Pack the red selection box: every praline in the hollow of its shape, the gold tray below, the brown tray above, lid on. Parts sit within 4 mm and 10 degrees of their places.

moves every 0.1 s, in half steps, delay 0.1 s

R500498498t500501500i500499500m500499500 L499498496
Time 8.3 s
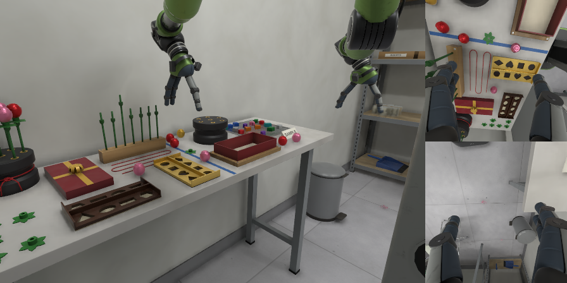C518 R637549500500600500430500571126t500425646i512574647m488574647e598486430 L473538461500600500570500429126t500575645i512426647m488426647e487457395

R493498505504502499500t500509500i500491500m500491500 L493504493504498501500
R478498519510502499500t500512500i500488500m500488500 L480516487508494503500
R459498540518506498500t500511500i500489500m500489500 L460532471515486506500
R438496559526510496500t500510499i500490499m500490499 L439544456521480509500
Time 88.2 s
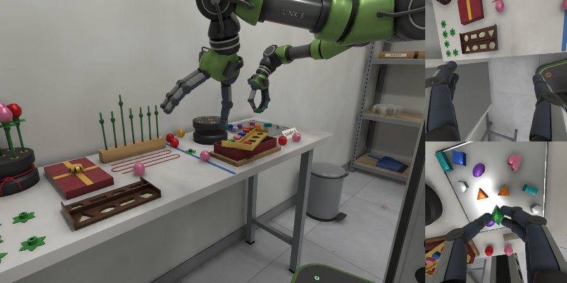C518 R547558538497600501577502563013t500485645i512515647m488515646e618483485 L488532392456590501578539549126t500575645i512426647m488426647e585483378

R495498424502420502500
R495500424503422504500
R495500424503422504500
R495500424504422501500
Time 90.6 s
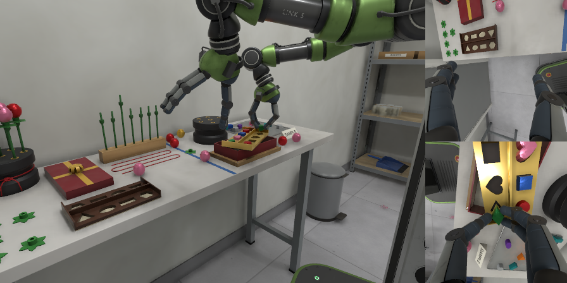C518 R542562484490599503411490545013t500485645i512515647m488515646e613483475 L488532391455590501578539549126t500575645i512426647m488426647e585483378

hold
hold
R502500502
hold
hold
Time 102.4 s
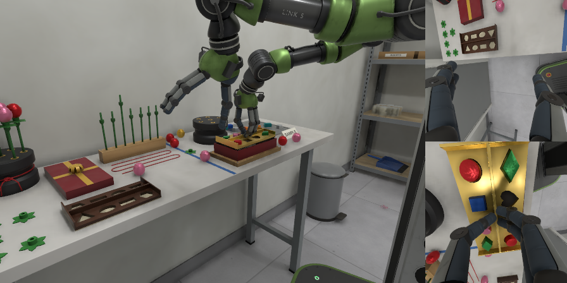C518 R526566472504600496565494424000t500492645i512508647m488508647e617483471 L488532391456590501578539549126t500575645i512426647m488426647e585483378

R503502494
R501500494
R501500496
R502502498
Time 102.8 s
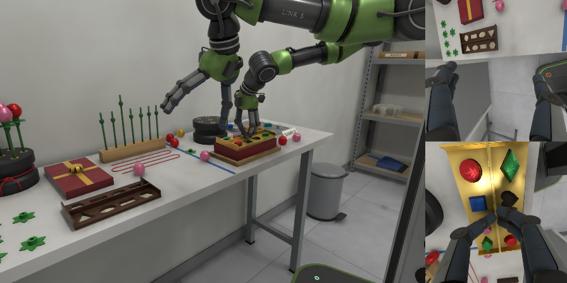C518 R526566471504600497565495424000t500492645i512508647m488508647e617483471 L488532391456590501578539549126t500575645i512426647m488426647e585483378

R502504500498500500500
R502504500496500499500
R500506502494500499500
R501506504494500499500
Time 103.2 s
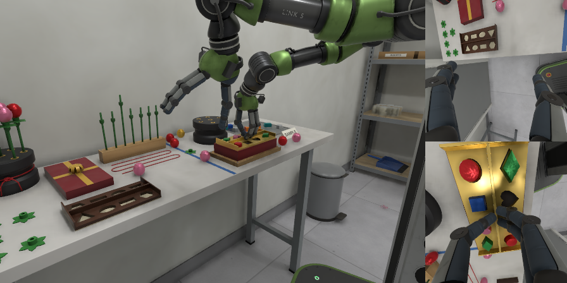C518 R526567471504600496565495424000t500492645i512508647m488508647e616483471 L488532391456590501578539549126t500575645i512426647m488426647e585483378

hold
R502502502
R502500502498500500500
hold
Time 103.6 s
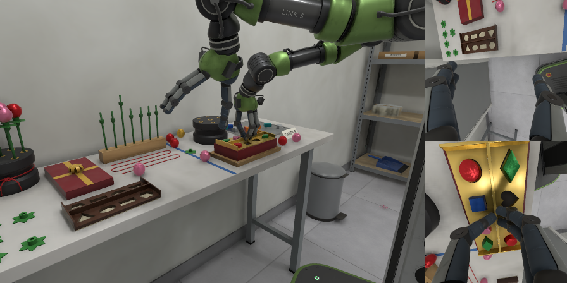C518 R526568471505600494565492424000t500492645i512508647m488508647e616483471 L488532391456590501578539549126t500575645i512426647m488426647e585483378

hold
hold
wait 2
R502512500
R502524500
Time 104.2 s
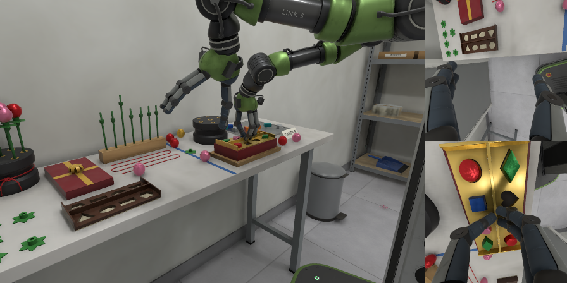C518 R526568471505600493565491424000t500492645i512508647m488508647e616483471 L488532391456590501578539549126t500575645i512426647m488426647e585483378

R502534500
R502534500
R502530500
R504524499
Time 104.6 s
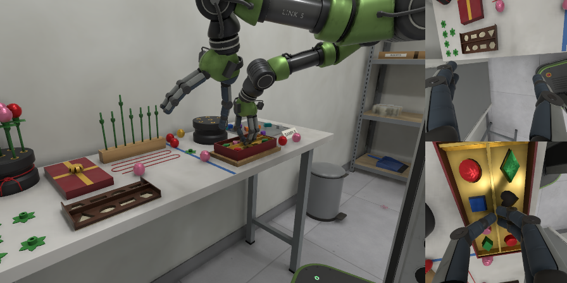C518 R526573471505600493565491424000t500492645i512508647m488508647e614483471 L488532391456590501578539549126t500575645i512426647m488426647e585483378

R502518500
R502512500
R500506500
R502502500
